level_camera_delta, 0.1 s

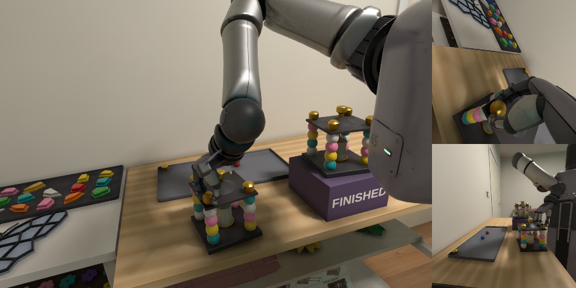R -40 286 445, 0 100 0, -65 0 76, 22, tips 13 21 105, 20 56 106, 6 56 105, -9 33 55. Base. Camera 1239, -3 36 93, 100 9 0

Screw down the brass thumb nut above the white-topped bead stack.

R499500500500496500484t500508498i499496498m500498499r500501499 B500500500
